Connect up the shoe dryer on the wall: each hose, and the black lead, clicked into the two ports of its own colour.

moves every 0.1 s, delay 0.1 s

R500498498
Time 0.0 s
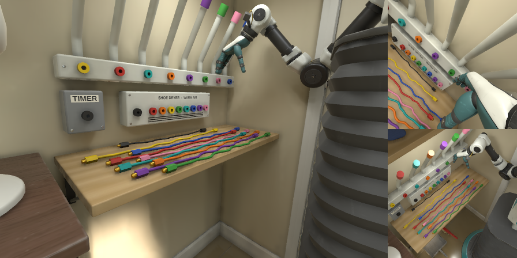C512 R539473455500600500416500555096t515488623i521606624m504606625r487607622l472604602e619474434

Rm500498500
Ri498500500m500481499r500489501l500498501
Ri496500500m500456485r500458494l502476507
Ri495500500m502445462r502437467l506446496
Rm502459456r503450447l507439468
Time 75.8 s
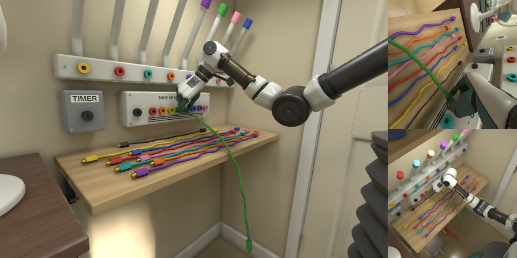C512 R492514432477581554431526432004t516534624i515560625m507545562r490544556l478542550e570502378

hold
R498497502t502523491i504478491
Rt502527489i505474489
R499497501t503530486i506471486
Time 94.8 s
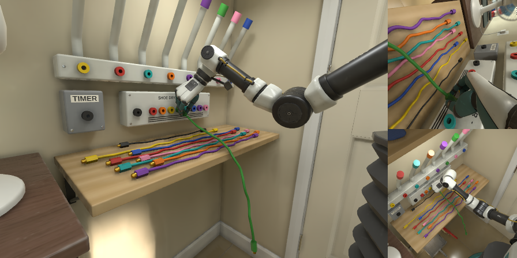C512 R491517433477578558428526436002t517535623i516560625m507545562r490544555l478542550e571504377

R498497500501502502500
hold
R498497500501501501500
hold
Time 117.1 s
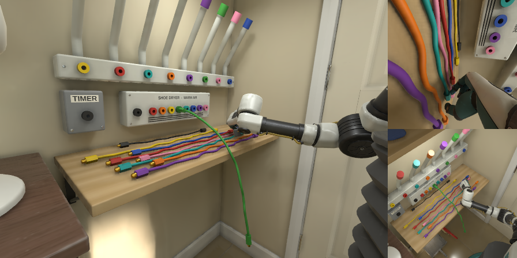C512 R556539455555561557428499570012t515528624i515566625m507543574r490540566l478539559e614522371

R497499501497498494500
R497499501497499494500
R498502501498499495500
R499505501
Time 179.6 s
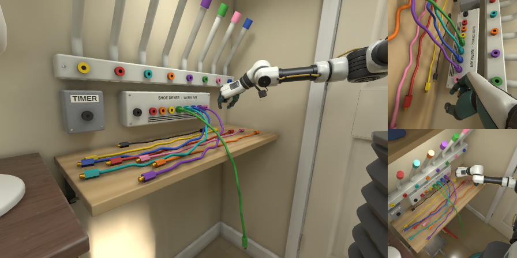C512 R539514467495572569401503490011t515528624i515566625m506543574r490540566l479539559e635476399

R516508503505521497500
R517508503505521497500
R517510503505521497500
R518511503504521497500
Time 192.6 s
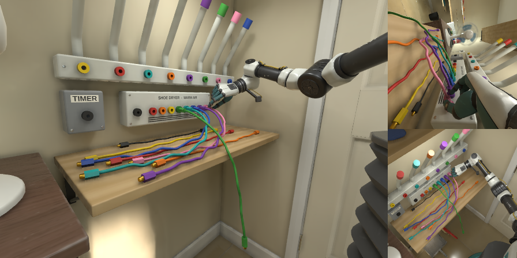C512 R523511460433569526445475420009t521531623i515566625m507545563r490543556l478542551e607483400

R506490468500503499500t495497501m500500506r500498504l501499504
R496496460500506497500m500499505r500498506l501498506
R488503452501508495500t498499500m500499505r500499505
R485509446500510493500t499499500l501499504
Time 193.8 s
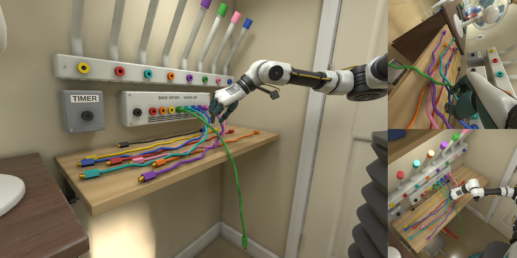C512 R525523409476586545413502450012t515528624i515566625m506543574r490540566l479539560e634491393

R532523456507515494500
R536526462509514498500
R540529468510514501500
R545533474510513504500
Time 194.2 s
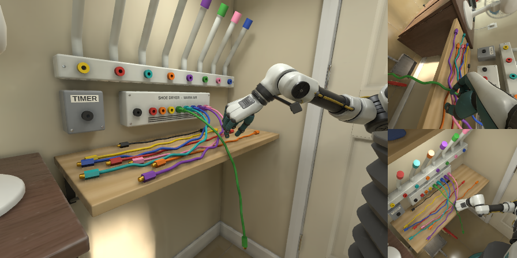C512 R540534394490581557405509470012t515528624i515566625m506543574r490540566l479539560e640513373

R547536481511513505500
R549538489510512505500
R548540497509512503500
R547541504507511502500
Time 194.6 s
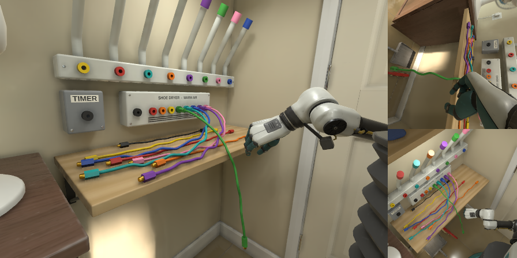C512 R556546390494574567401506484012t515528624i515566625m506543574r490540566l479539560e658517347

R544542510505510500500
R541540514504508499500
R537537517
R532532517
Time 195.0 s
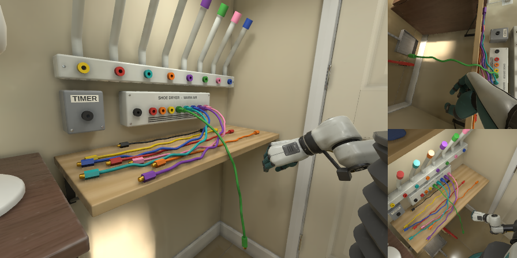C512 R572561395502571571400507495012t515528624i515566625m506543574r490540566l479539560e670505348

R524524514500501500500
R516517511
R510511508
R508508505
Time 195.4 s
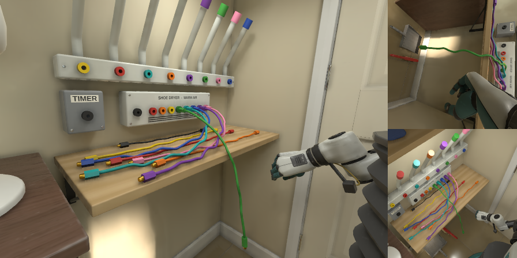C512 R580569399502571571400507496012t515528624i515566625m506543574r490540566l479539560e672497356

hold
R501500501
hold
hold
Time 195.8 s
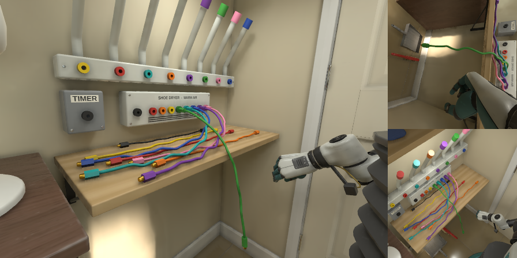C512 R581571400502571571400507496012t515528624i515566625m506543574r490540566l479539560e672495358

R499499499
hold
B501502500
B504510499
B509522498
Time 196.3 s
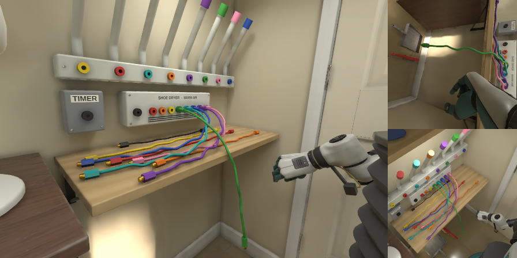C512 R580571399502571570400507496012t515528624i515566625m506543574r490540566l479539560e671496357

B514536497
B519547496
B522555495
B525560494
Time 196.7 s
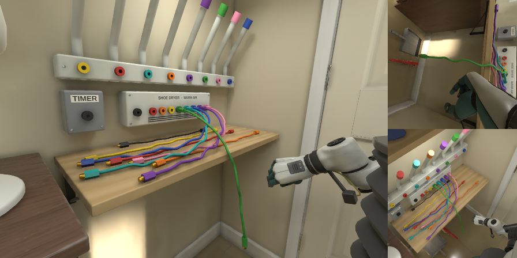C512 R566570383503571571400507497012t515528624i515566625m506543574r490540566l479539560e659496342

B525561494
B524558494
B521552495
B518544496
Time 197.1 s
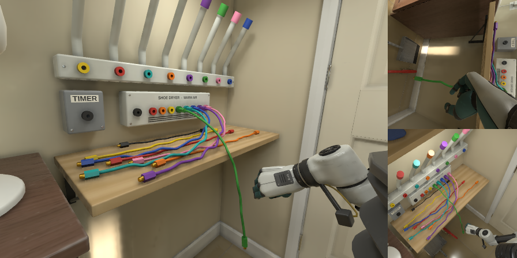C512 R550570366505571571400507499012t515528624i515566625m506543574r490540566l479539560e642496324

B513533497
B508520498
hold
hold
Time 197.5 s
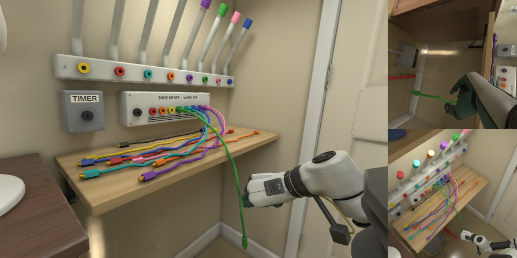C512 R545571361505571571400507499012t515528624i515566625m506543574r490540566l479539560e635496316

hold
hold
hold
hold
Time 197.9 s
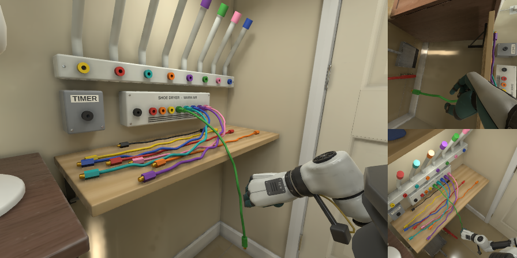C512 R546571361505571571400507499012t515528624i515566625m506543574r490540566l479539560e635496316

hold
hold
hold
hold
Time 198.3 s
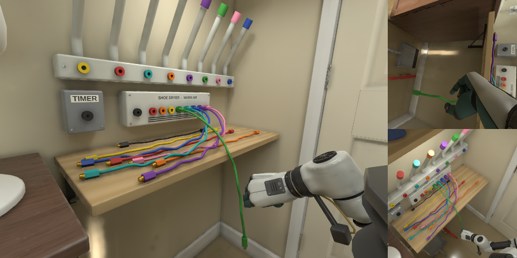C512 R546571361505571571400507499012t515528624i515566625m506543574r490540566l479539560e635496316

hold
R498492498
R496488497
R492494494501502499500
R488505491501504499500
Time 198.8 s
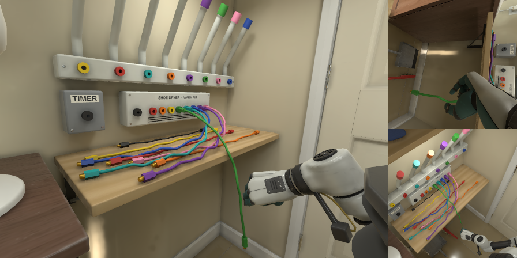C512 R545568361505570571400508500012t515528624i515566625m506543574r490540566l479539560e635495316

R484515488502506499500
R486529490503510499500
R491546494504515498500
R494559499504519497500
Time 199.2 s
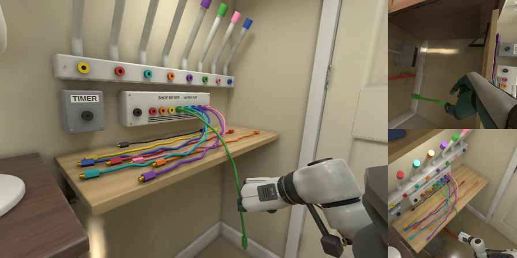C512 R541578358515568572401509513012t515528624i515566625m506543574r490540566l479539560e625517291

R494562501504519496500
R496556505504516495500
R499549509503514495500
R502534512502509497500
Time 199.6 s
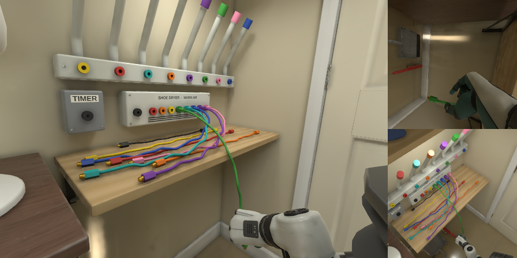C512 R540600359535563570407513535012t515528624i515566625m506543574r490540566l479539560e607529284

R503521512501506498500
R503509508
hold
R500500500
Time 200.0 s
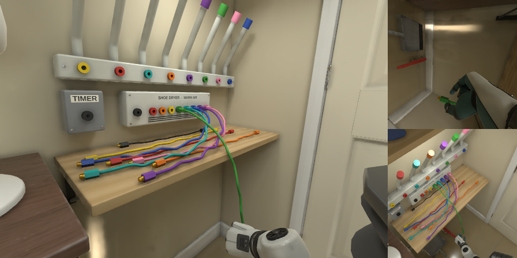C512 R541606363540561568409515540012t515528624i515566625m506543574r490540566l479539560e602531286

hold
R500499500
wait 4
R499499500
hold
hold
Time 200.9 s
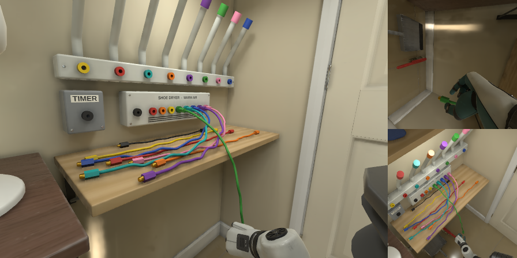C512 R541606363540561568409515539012t515528624i515566625m506543574r490540566l479539560e602531287

R500499500
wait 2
R500501503501500500500t500496500i500504500
R500505508
R501510515502500500500
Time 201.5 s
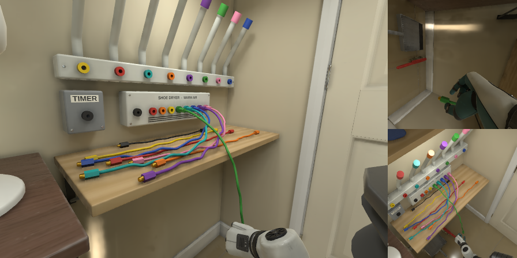C512 R541607364540561569409514539015t515526624i515567625m506544574r490540566l479539560e602531288

R502513521
R504511522502501500500
R505507520
R505503515
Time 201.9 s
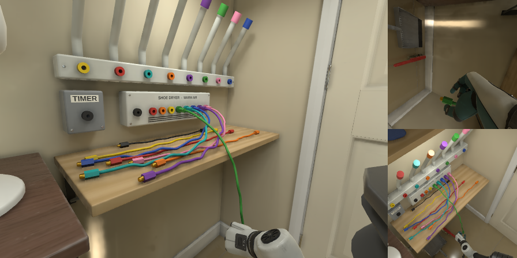C512 R543612372540559570410514541018t515524624i516569625m506544575r490540566l479539560e599532294

R503501510
R502499506
hold
hold
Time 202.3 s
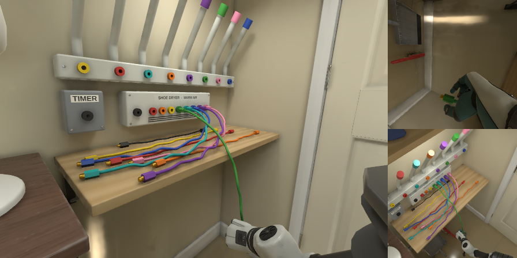C512 R544612375540559570410514541018t515524624i516569625m506544575r490540566l479539560e598532296

hold
hold
Rt500505500i500495500
R500498499
Rt500505500i500495500
